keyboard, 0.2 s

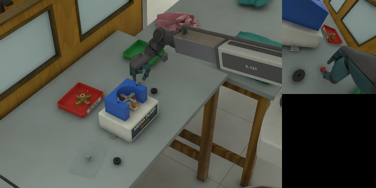R -32 1293 1522, 0 100 0, -98 0 -21, 10, tips 15 27 122, 15 68 123, 6 36 87, -8 31 79, -18 32 70. Base. Camera 1337, -1 67 74, 100 2 0

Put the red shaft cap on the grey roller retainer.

> f4
